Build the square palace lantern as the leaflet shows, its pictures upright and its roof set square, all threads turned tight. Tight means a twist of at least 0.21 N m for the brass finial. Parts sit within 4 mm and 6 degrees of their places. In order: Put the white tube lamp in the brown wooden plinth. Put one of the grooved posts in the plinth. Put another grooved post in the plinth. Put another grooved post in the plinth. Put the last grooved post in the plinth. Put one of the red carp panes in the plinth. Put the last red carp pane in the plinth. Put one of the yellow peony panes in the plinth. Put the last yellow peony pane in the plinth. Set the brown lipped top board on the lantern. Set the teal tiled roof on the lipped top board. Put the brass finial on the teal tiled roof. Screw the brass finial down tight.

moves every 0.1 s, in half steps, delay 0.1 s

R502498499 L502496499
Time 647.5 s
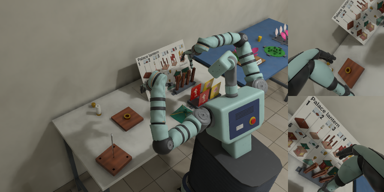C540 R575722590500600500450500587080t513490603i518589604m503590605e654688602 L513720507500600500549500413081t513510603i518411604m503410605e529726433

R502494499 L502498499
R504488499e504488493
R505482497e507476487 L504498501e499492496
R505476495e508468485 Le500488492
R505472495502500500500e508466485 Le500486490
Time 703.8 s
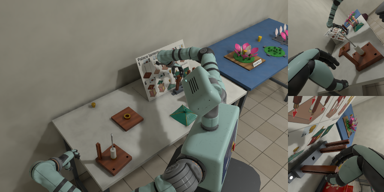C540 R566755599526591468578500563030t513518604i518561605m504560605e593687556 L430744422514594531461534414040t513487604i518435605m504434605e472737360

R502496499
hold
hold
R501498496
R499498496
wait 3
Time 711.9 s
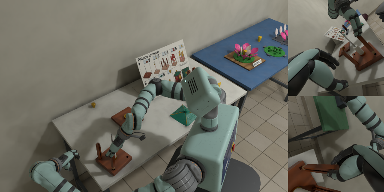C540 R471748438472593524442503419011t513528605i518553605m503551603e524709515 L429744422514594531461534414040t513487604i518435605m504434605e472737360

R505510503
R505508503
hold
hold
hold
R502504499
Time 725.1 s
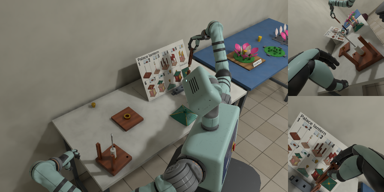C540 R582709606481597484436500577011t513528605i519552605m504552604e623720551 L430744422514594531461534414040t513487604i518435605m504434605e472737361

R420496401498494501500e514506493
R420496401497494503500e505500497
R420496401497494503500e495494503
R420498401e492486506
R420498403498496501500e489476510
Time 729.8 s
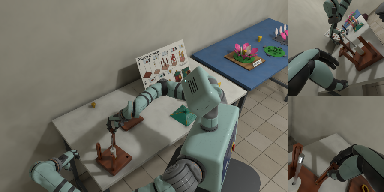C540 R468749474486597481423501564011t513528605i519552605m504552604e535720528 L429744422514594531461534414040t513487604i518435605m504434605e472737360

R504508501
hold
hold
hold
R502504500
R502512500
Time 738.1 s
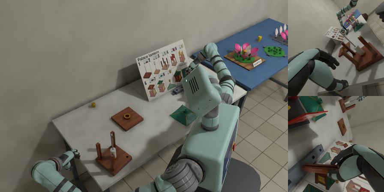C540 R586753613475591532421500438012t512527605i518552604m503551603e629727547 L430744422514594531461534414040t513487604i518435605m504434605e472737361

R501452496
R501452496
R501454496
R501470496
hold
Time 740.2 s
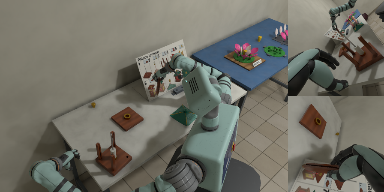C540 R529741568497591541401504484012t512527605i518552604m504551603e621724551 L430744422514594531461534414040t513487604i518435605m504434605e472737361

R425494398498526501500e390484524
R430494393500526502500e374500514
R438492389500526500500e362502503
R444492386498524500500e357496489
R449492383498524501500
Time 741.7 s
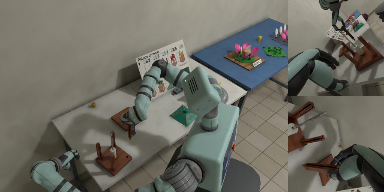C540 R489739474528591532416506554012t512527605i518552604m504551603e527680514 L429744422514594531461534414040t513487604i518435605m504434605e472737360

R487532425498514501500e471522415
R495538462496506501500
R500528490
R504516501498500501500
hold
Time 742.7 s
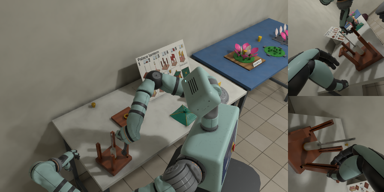C540 R485748457530591527423507564012t512527605i518552604m504551603e520682495 L429744422514594531461534414040t513487604i518435605m504434605e472737360

R505498505
hold
hold
R504502501
R506508499500502500500
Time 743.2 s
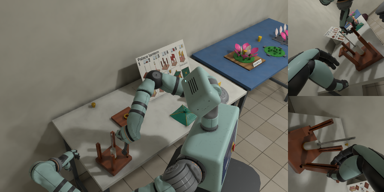C540 R485748457530591527423507564012t512527605i518552604m504551603e520682495 L429744422514594531461534414040t513487604i518435605m504434605e472737360

hold
R504500501
hold
hold
R502504500500498500500
R500510498
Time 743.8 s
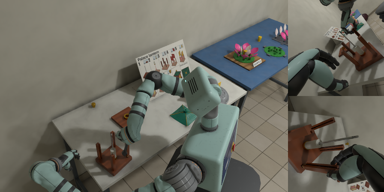C540 R486750457531591527424507564012t512527605i518552604m504551603e520683495 L429744422514594531461534414040t513487604i518435605m504434605e472737360

R502506499
R504500501
hold
hold
R502504500
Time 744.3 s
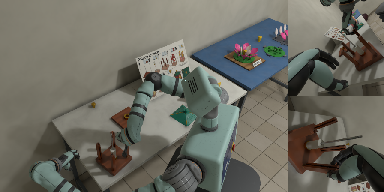C540 R486752457531591527423507564012t512527605i518552604m504551603e520685495 L429744422514594531461534414040t513487604i518435605m504434605e472737360

R500512502499500498500
R501514502
R501512502
hold
hold
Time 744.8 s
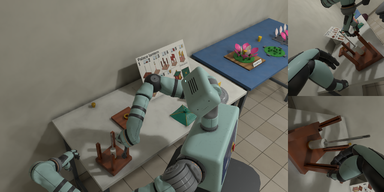C540 R485755457532591527423508564012t512527605i518552604m504551603e519687495 L429744422514594531461534414040t513487604i518435605m504434605e472737360

R504498501
hold
Rt500507498i500497499m500497499
Rt500502500i500499500m500499500
Rt500499500i500501500m500501500
Rt500499500i500502500
Rt500498500i500502500m500502500
Rt500498500i500503500m500503500
Rt500497499i500503500m500504500
Rt500495500m500503501
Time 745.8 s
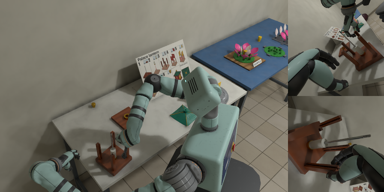C540 R485755457532591527423508564018t512524605i518555604m504554603e519688495 L429744422514594531461534414040t513487604i518435605m504434605e472737361

Rt501497500i500501501
Rt501498500i499501501m500501502
Rm500501501
Rt500500499
Rm500501500
hold
Ri500501500
R502494500t500498500i500503500m500502500
R502476500e501494502
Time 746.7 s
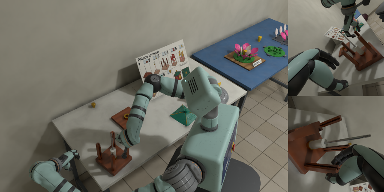C540 R485755457532591527423508564024t513521604i517557605m503558605e519687495 L429744422514594531461534414040t513487604i518435605m504434605e472737360

R503458505e504482507
R507444522498502501500e513466526
R511438548495502505500e522462554
R517456584492504508500e534478592
R523480614489504510500e547504622
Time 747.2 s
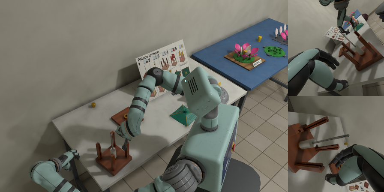C540 R486744462530592524424508564028t512519604i518560605m503559605e522680502 L429744422514594531461534414040t513487604i518435605m504434605e473737361

R522492626489506510500e560522629
R521498628489506512500e574532624
R524500627489506512500e586542617
R526500625489506512500e597546605
R527500623489504512500e608548593
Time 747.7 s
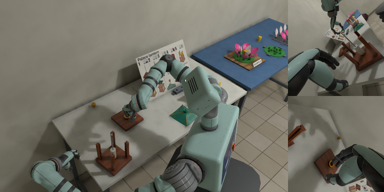C540 R491742495520597513426507567028t512519604i518560605m503559605e541685535 L429744422514594531461534414040t513487604i518435605m504434605e472737360

R531500624489504512500
R539502622489506512500
R546500618489506514500
R558500612489506514500
R567500608489506514500
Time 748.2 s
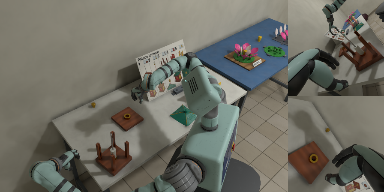C540 R499743525510599502428506569028t512519604i518560605m503559605e575694555 L429744422514594531461534414040t513487604i518435605m504434605e472737360

R577500600488506516500
R587500592488504516500
R596500580488504516500
R604500572488506516500
R609500562488506516500
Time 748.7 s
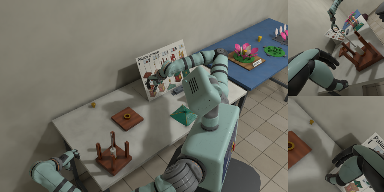C540 R523744555494599489431504572028t513519604i517560605m503559605e615685552 L430744422514594531461534414040t513487604i518435605m504434605e472737360

R613500553487504513500
R617500544487504513500e566444429
R620498540491504514500e563468433
R622498541491506514500e569502440
R624498539491506512500e581538445
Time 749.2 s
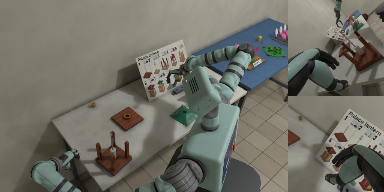C540 R554745569479596479434502575028t513519604i517560605m503559605e637667532 L430744422514594531461534414040t513487604i518435605m504434605e472737361

R623502537491502512500
R622508533489502514500
R618516532489502514500e541550464
R606524529491502510500e514520485
R568540518495500505500e501514504
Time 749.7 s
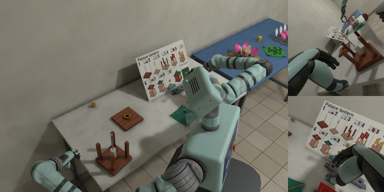C540 R584746577466590472437500578028t513519604i517560605m503559605e656681517 L430744422514594531461534414040t513487604i518435605m504434605e472737361

R525554506498500501500e498524516
R504552499e496524518
R500540498
R500520498
R500504498
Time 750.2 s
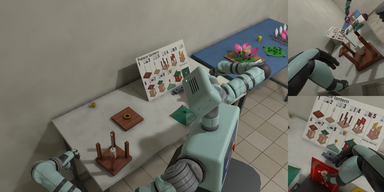C540 R596759581462587469437500578028t513519604i517560605m503559605e656687520 L430744422514594531461534414040t513487604i518435605m504434605e472737361

hold
hold
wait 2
R501496496
hold
hold
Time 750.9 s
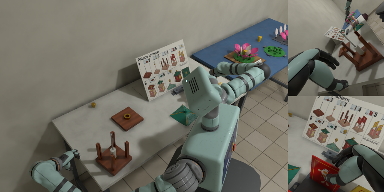C540 R596761581463588470437500578028t513519604i517560605m503559605e656688520 L430744422514594531461534414040t513487604i518435605m504434605e472737361

hold
Rt499502501i501498500m500498500
Rt500504500i501497500m500496499
Rt500504500i501497500
Rt501505500i501497500m500496499
Rt501505500i500497500m500496499
Rt501505500i500496500
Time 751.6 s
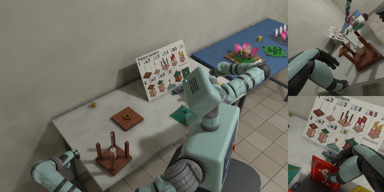C540 R596761581463588470437500578021t513523605i519557605m503555604e656687520 L430744422514594531461534414040t513487604i518435605m504434605e472737361

Rt501505499i500496499m500497499
Rt501505499i500496499m500497499
Rt500505499i499496499m500497499
Rt500504500m500497500
Rt500504500i500497500m500497500
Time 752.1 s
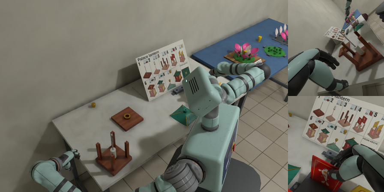C540 R596761581463588470437500578009t514529604i519552604m503551603e656687520 L430744422514594531461534414040t513487604i518435605m504434605e472737361

Rt501504499i500497499m500497499
Rt501505499i500496499m500496499
Rt501505499i500496499m500496499
R500494498
R500482498t500505499i499496499m500496498
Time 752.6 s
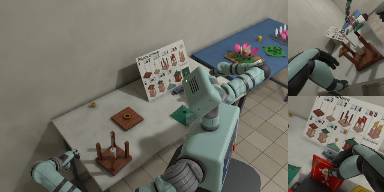C540 R596761581463588470437500578000t514534604i518547604m503547602e656687520 L430744422514594531461534414040t513487604i518435605m504434605e472737361

R500468498t499507498i499496498
R500458498t499509497i499496498m501496498
R500452498i499496498
R500452498t500509496
R500470500
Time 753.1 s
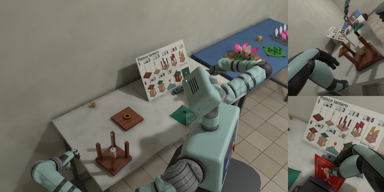C540 R596752581463588470437500578000t514535604i517547603m504545602e657683518 L430744422514594531461534414040t513487604i518435605m504434605e472737361

R500488500
hold
hold
R480492489500498500500
R453488481e496498509
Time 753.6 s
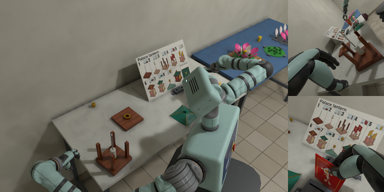C540 R595749581463588470437500578000t514535604i517547603m504545602e657682517 L430744422514594531461534414040t513487604i518435605m504434605e472737361

R422482472500496500500
R400476462500494502500
R387474457500492502500
R383472456500492502500
R383474456500494502500
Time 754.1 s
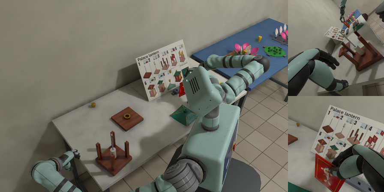C540 R573744573464588468434501575000t514535603i517547603m504545602e651676523 L430744422514594531461534414040t513487604i518435605m504434605e472737361

R383472456500494502500
R384472452499492504500
R386472451499492504500
R390472445500494502500
R391474438500492502500
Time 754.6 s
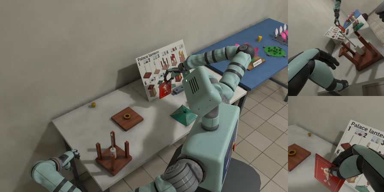C540 R540738561466587464429501570000t514535603i517547603m504545602e634669536 L430744422514594531461534414040t513487604i518435605m504434605e472737361

R395472432500492502500
R399470431499494504500
R404468426501494504500
R408468419501494502500
R414470412500494502500
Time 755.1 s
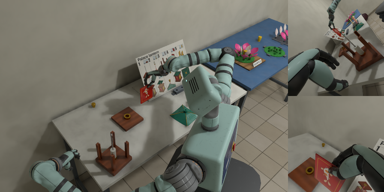C540 R511731543468586461424501565000t514535603i517547603m504545602e617686552 L430744422514594531461534414040t513487604i518435605m504434605e472737361

R418470405499494504500
R425472398500494502500
R432472394500492502500
R437472391500492502500
R442472390500494502500
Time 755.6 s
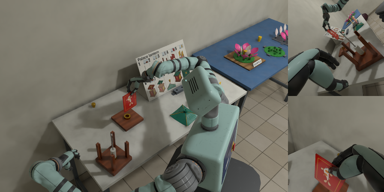C540 R490725520470586459420501561000t514535603i517547603m504545602e584702557 L429744422514594531461534414040t513487604i518435605m504434605e473737361

R445474391500494502500
R446474389500492502500
R446474389498492501500
R446478389498494501500
R447488391499494504500
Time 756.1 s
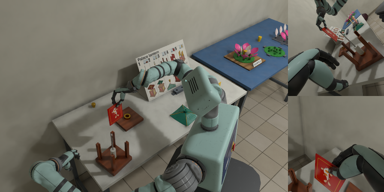C540 R473718489472586457416500555000t514535603i517547603m504545602e552700546 L429744422514594531461534414040t513487604i518435605m504434605e473737360

R453502403499494504500
R472524442498496501500
R493538484
R503526505
R505508505
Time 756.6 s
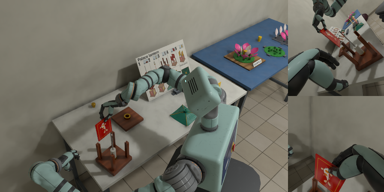C540 R460720466474586455414500551000t514535603i517547603m504545602e536702532 L429744421514594531461534414040t513487604i518435605m504434605e473737360

hold
hold
hold
hold
hold
